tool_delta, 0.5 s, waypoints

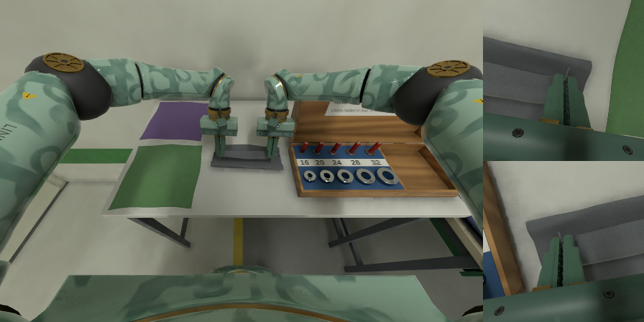R 101 435 342, -2 93 -38, -100 0 6, 2. L -72 434 348, -4 93 -36, -100 -2 6, 3. Base. Head 0 54. Camera 479, 0 81 58, 100 0 0

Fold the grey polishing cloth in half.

R495500495500500500498 L494501495500500500504 B500500500 E500500
